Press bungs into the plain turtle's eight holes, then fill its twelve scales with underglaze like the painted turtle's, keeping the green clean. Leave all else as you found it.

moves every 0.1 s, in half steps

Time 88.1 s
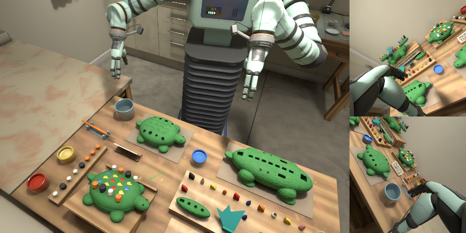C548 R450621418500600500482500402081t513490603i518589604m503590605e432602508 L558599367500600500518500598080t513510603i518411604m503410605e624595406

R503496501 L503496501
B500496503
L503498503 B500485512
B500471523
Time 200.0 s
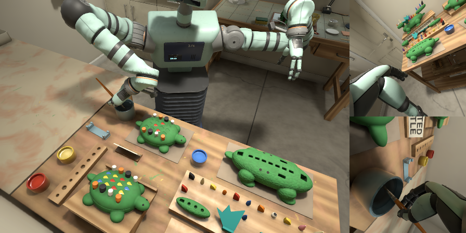C548 R445641396449560561437522426008t513527605i520547605m505548605e427565413 L609611408500600500491500600080t513510603i518411604m503410605e648615471

R507498519
R496496522e494502502
R486498516e485504504
R479498508e483506505
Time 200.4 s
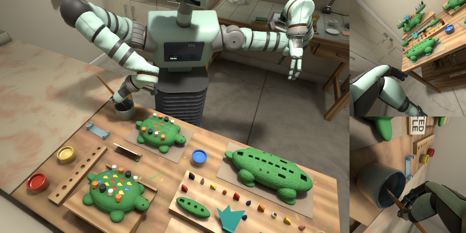C548 R444641399449560561437522425008t513527605i520547605m505548605e426564414 L609611408500600500492500600080t513510603i518411604m503410605e648615471

R488494495e492506500
R501488487
R504480493
R501472498
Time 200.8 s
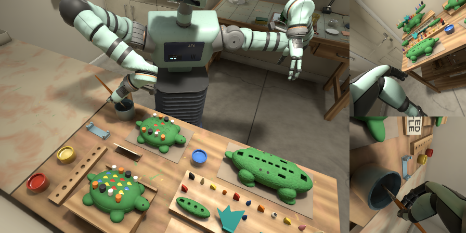C548 R444638397449560561437522426008t513527605i520547605m505548605e425564415 L609611408500600500492500600080t513510603i518411604m503410605e648615471

R495460497498498501500
R487454489498494501500
R474470472496486501500
R460490455494478502500
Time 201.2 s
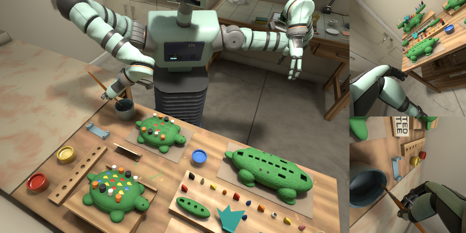C548 R440631392444562555443520420008t513527605i520547605m505548605e422561419 L609611409500600500492500600080t513510603i518411604m503410605e648615471

R450500439494472500500e444550499
R442502427492466500500e432564502
R437502424490464501500e434568508
R438502426490464501500
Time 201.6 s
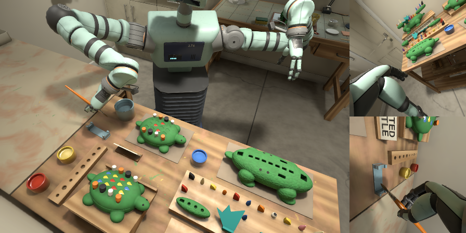C548 R427632375433564537464515408008t513527605i520547605m505548605e408573421 L609611408500600500492500600080t513510603i518411604m503410605e648615471

R440502425488464501500
R439500424488464503500
R439500424488464503500
R441500423490462501500
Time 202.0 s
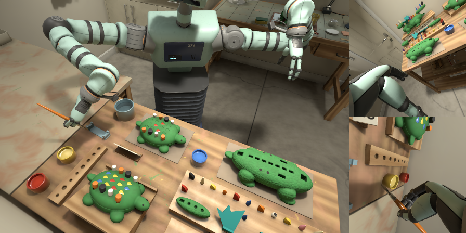C548 R414633357425565513489508401008t513527605i520547605m506548605e398584425 L609611408500600500492500600080t513510603i518411604m503410605e648615471

R444500424490462501500
R444500426488464501500
R451500437490468501500
R464500452492474500500
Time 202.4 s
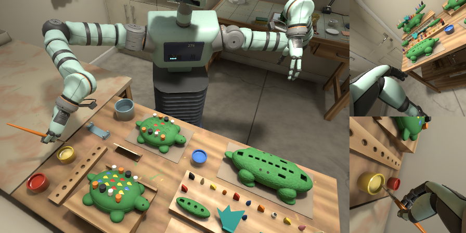C548 R402633341424565491513502401008t513527605i520547605m505548605e394589430 L609611408500600500492500600080t513510603i518411604m503410605e648615471

R479504470494484502500
R492508488498492501500
R499506496
R500500500498498499500
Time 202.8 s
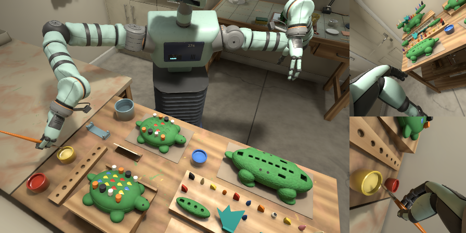C548 R400635337425564486518500402008t513527605i520547605m505548605e393590430 L609611408500600500492500600080t513510603i518411604m503410605e648615471

hold
hold
hold
hold
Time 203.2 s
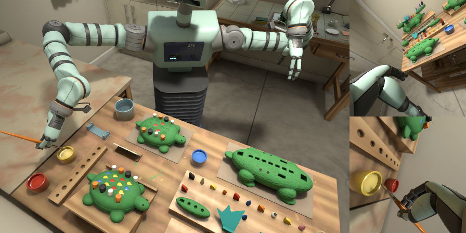C548 R400635337425565485519499402008t513527605i520547605m505548605e393590430 L609611408500600500492500600080t513510603i518411604m503410605e648615471

hold
R503496503
hold
hold
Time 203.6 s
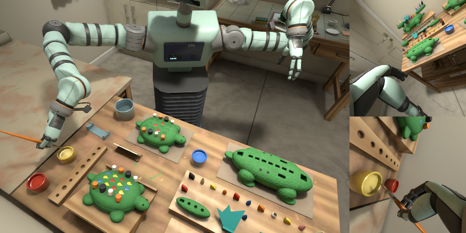C548 R401635337425565485519500402008t513527605i520547605m505548605e393590430 L609611408500600500492500600080t513510603i518411604m503410605e648615471

hold
R501506502
R501516502
R499528502
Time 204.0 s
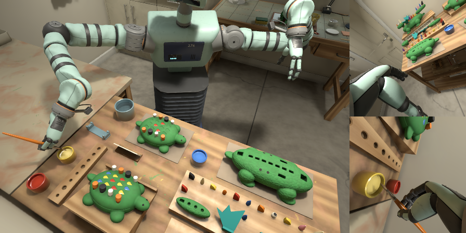C548 R401638337425565485519499402008t513527605i520547605m505548605e393591430 L609611408500600500492500600080t513510603i518411604m503410605e648615471

R499536502
R499530502
R499518502e506502490
R501508502e506496492
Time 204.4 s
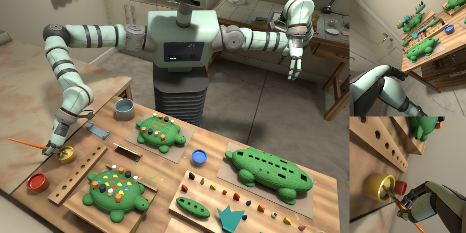C548 R400644337425565485519499402008t513527605i520547605m505548605e393592428 L609611408500600500492500600080t513510603i518411604m503410605e648615471

R501496502
R501484502
R501474504
R507462509
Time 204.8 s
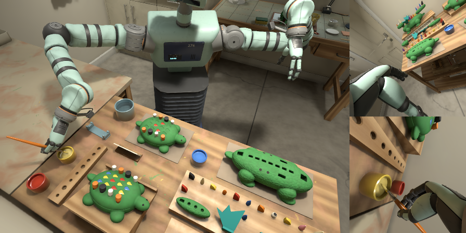C548 R401640338425565485519500402008t513527605i520547605m505548605e393591429 L609611408500600500492500600080t513510603i518411604m503410605e648615471

R517454518500504500500
R537466537500508500500
R556482553500510500500
R571490559501514502500
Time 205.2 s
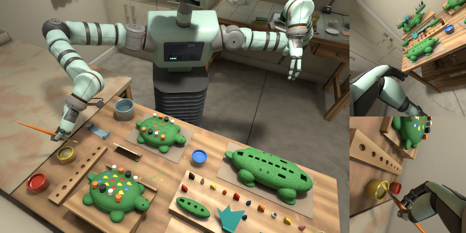C548 R410635347424565490513499401008t513527605i520547605m505548605e393589430 L609611408500600500491500600080t513510603i518411604m503410605e648615471

R580492563501518502500
R588492561502520499500e538478456
R592490555502522499500
R594488548500524500500
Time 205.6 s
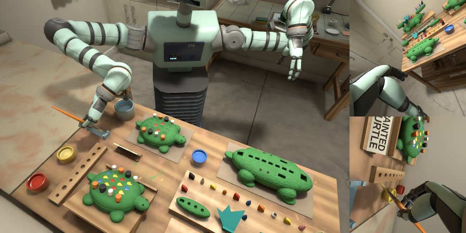C548 R430633359424565501498500400008t513527605i520547605m505548605e401585422 L609611408500600500491500600080t513510603i518411604m503410605e648615471

R597488543500524500500
R597490542502524499500
R599488541502526499500
R599486535500528500500
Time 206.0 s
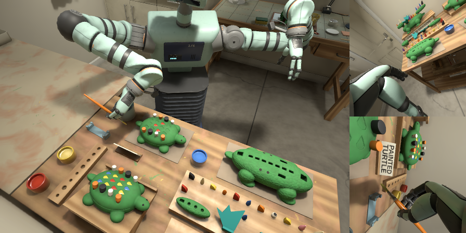C548 R452631368425564516480500402008t513527605i520547605m505548605e422573410 L609611408500600500491500600080t513510603i518411604m503410605e648614471

R599486526500528500500
R592486510500526500500
R578488495500524500500
R551492490502518499500
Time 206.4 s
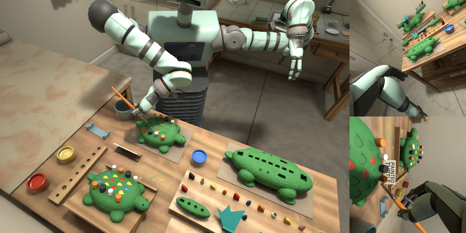C548 R471629370429564530461500408008t513527605i520547605m505548605e449564406 L609611408500600500491500600080t513510603i518411604m503410605e648614471

R526494489499510498500
R509496495499504498500
hold
hold
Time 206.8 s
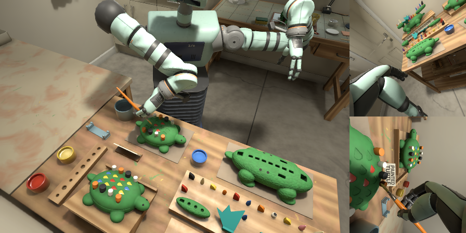C548 R474629369430564532458500409008t513527605i520547605m505548605e455564406 L609611408500600500492500600080t513510603i518411604m503410605e648614471

R498496501
hold
R498500501
R496510501
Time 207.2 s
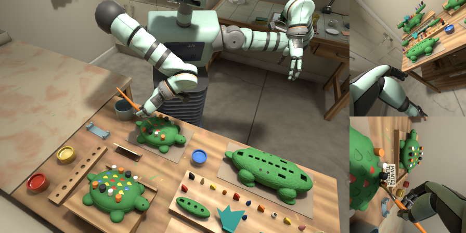C548 R474629368430564532458500409008t513527605i520547605m505548605e455564406 L609611408500600500491500600080t513510603i518411604m503410605e648615471

R494518500
R496516499
R498510501e499518488
R499506502
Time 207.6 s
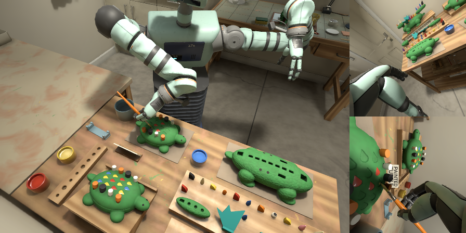C548 R473633368430564532458500409008t513527605i520547605m505548605e454567404 L609611408500600500492500600080t513510603i518411604m503410605e648615471

R497504503
R497502503
R499498502
R499488504
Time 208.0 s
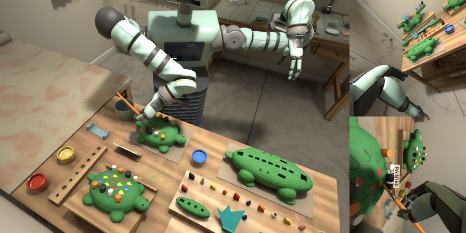C548 R473633368430564532458500409008t513527605i520547605m505548605e454568404 L609611408500600500492500600080t513510603i518411604m503410605e648615471

R501482510
R512486536
R524496556
R518502541
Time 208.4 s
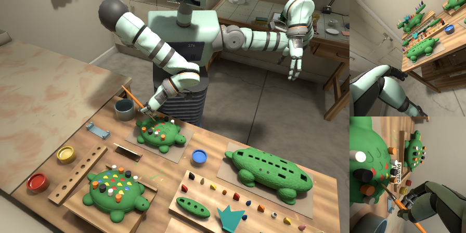C548 R477632376430564532459500409008t513527605i520547605m505548605e458563407 L609611409500600500491500600080t513510603i518411604m503410605e648615471

R504506513
R498508501
R498506501
hold
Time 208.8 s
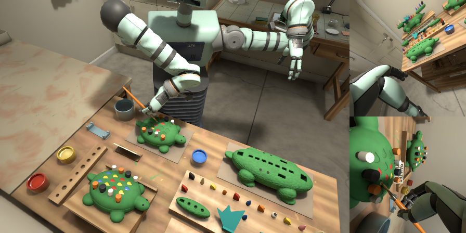C548 R477634376430564532458500409008t513527605i520547605m505548605e459563407 L609611408500600500492500600080t513510603i518411604m503410605e648614471

R497496503
R494488502
R489482499
R471488494e476508494
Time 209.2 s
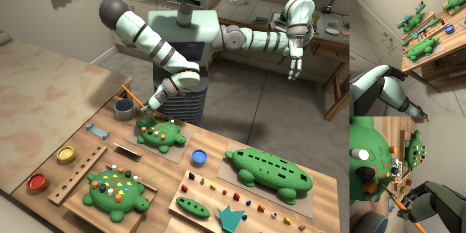C548 R476632376430564532458500409008t513527605i520547605m505548605e458562407 L609611408500600500492500600080t513510603i518411604m503410605e648614471

R457498489e460514490
R469504492
R487506499
R499506502
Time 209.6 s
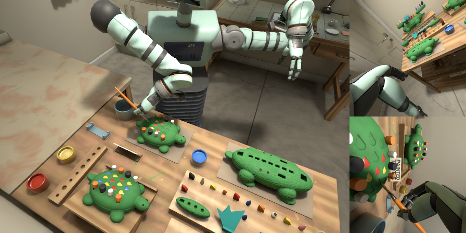C548 R470633374430564532458500409008t513527605i520547605m505548605e452564406 L609611408500600500492500600080t513510603i518411604m503410605e648615471

R501504502
R499502502
R497498503
R497488503
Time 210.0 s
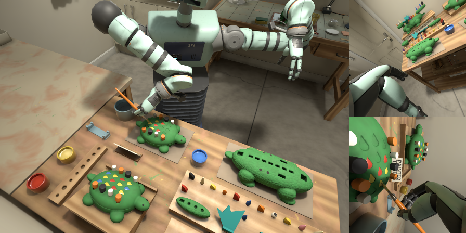C548 R471634374430564532458500409008t513527605i520547605m505548605e452565406 L609611408500600500492500600080t513510603i518411604m503410605e648615471

R499480502
R498476501
R494474500
R482482495500496500500
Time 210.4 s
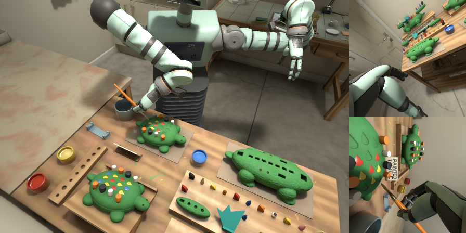C548 R470629374430564532459500409008t513527605i520547605m505548605e451562408 L609611408500600500492500600080t513510603i518411604m503410605e648615471

R467490486500492500500
R444498476500488500500e433528492
R426502467500482500500e409542492
R414504460498478501500e396552500
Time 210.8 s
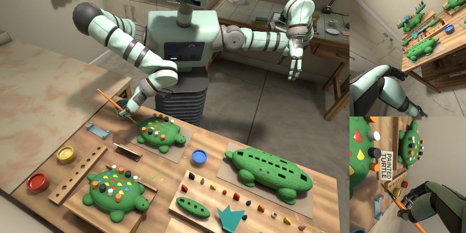C548 R457629367427564524469501405008t513527605i520547605m505548605e437567407 L609611408500600500492500600080t513510603i518411604m503410605e648615471

R409504457498476501500
R407504457500476500500
R407502457500478500500
R407504457498476501500
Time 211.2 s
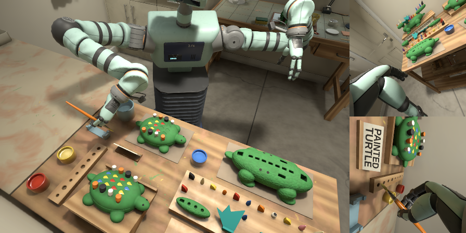C548 R436630356424565511486501401008t513527605i520547605m505548605e413580412 L609611408500600500492500600080t513510603i518411604m503410605e648615471

R409504457498476501500
R409504457498476501500
R409504457498474501500
R410504454500474500500
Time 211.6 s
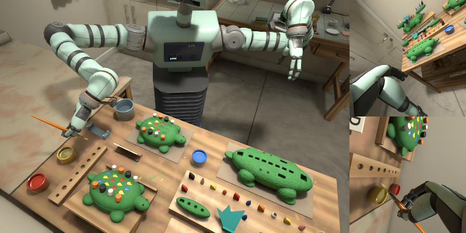C548 R415632346423564497505500400008t513527605i520547605m505548605e398588423 L609611408500600500492500600080t513510603i518411604m503410605e648615471

R415504457500476500500
R430502464498480501500
R446502471498484501500
R469506484499490498500
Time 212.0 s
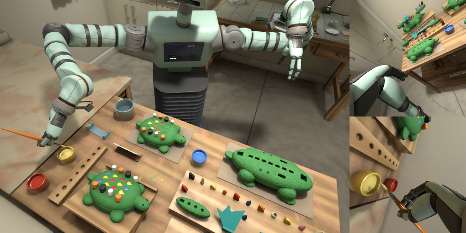C548 R401633338424564487517500402008t513527605i520547605m505548605e393591429 L609611408500600500492500600080t513510603i518411604m503410605e648615471

R488508493499494498500
R498506499
hold
hold
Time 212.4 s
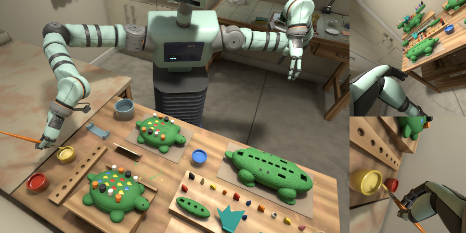C548 R400635337425564485519500402008t513527605i520547605m505548605e392592430 L609611408500600500492500600080t513510603i518411604m503410605e648615471

hold
R502504501
R503514503
R503528503
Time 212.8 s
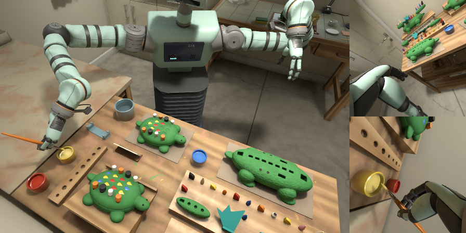C548 R400637337425564485519500402008t513527605i520547605m505548605e392592430 L609611408500600500492500600080t513510603i518411604m503410605e648615471

R502536501e506508486
R501532502e507502488
R499520502e504506491
Re504502493
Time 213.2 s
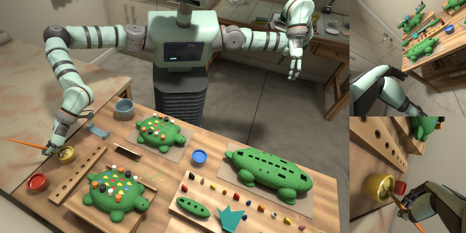C548 R400644337425564485519500402008t513527605i520547605m505548605e393593428 L609611408500600500492500600080t513510603i518411604m503410605e648615471

hold
R501486502
R503474503
R507456504500502500500
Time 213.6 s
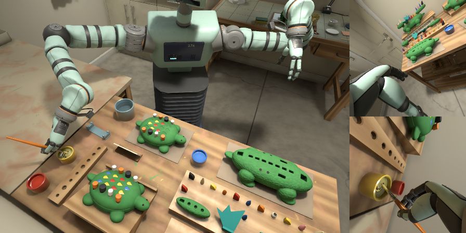C548 R401640337425564485519500402008t513527605i520547605m505548605e393592429 L609611408500600500492500600080t513510603i518411604m503410605e648615471

R514444506500504500500
R537444513500506500500
R559450519500510500500
R577460522500514500500
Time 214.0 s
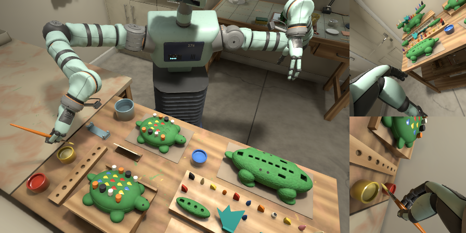C548 R411629340424564490513500401008t513527605i520547605m505548605e395589427 L609611408500600500491500600080t513510603i518411604m503410605e648615471

R590468525500516500500
R595478528500516500500
R595486529500516500500
R595492529500516500500e568474446
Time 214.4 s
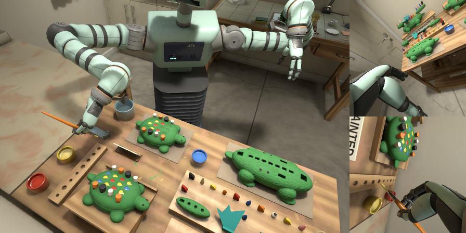C548 R432626346424565499501499400008t513527605i520547605m505548605e404586417 L609611408500600500491500600080t513510603i518411604m503410605e648615471

R595494529500518500500
R595496528500518500500
R595496528500516500500
R595498529502516499500
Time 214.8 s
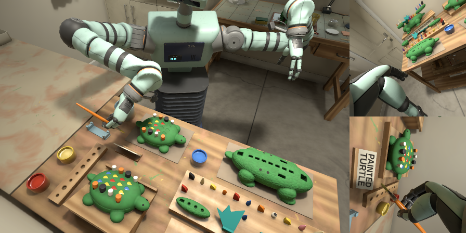C548 R454625353424564508489499401008t513527605i520547605m505548605e423578407 L609611408500600500491500600080t513510603i518411604m503410605e648615471

R595500529502518499500
R593502528499518498500
R590504527499516498500
R582508525499514498500
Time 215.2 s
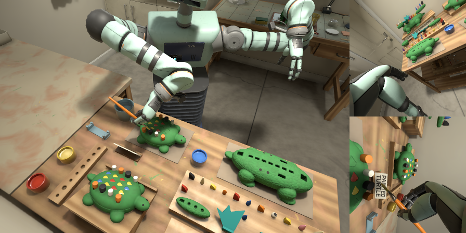C548 R475627359425564518476500403008t513527605i520547605m505548605e447570403 L609611408500600500491500600080t513510603i518411604m503410605e648615471

R569508522499510498500
R546506516501508498500
R525504510
R510500506e512512492
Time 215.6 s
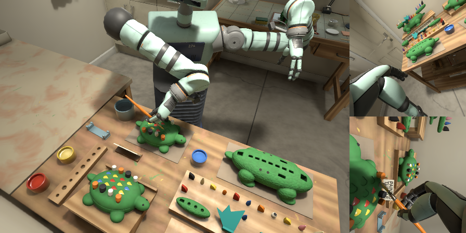C548 R484629361427564522471500404008t513527605i520547605m505548605e460568403 L609611408500600500491500600080t513510603i518411604m503410605e648614471

hold
hold
hold
hold
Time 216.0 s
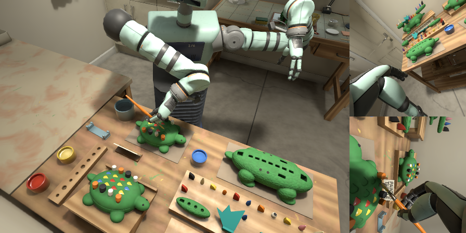C548 R484629362427565522471500404008t513527605i520547605m505548605e460569403 L609611408500600500492500600080t513510603i518411604m503410605e648614471

hold
hold
R494498502
hold
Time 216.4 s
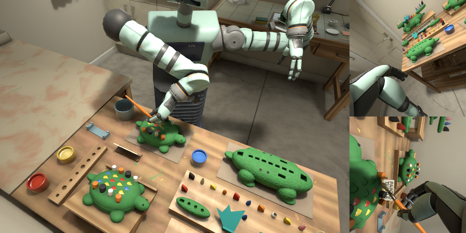C548 R484629361427565522471500404008t513527605i520547605m505548605e460569403 L609611408500600500492500600080t513510603i518411604m503410605e648614471

hold
hold
R497510503
R497522503
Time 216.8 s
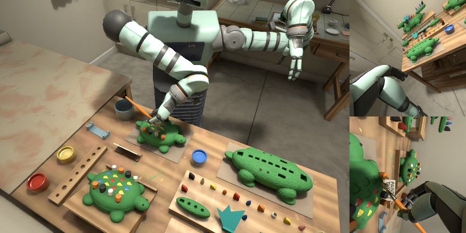C548 R484631362427565522471500404008t513527605i520547605m505548605e460570403 L609611408500600500492500600080t513510603i518411604m503410605e648614471

R498520501
R498512501
R497506503
R497504503
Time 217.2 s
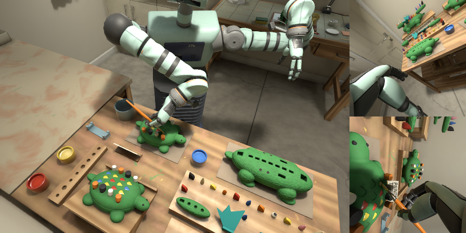C548 R484634361427565522471500404008t513527605i520547605m505548605e460572402 L609611408500600500492500600080t513510603i518411604m503410605e648614471

hold
R499496502
R499488504
R495482512
